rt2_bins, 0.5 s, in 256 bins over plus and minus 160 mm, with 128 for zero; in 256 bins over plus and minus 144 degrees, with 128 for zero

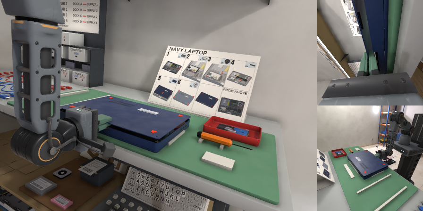R 543 121 45, 98 18 0, 0 -1 -100, 2. Base. Camera 190 -317 257, 78 57 -27, 61 -78 12

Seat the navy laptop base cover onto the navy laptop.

0 128 128 126 128 128 128 255 128 128 128
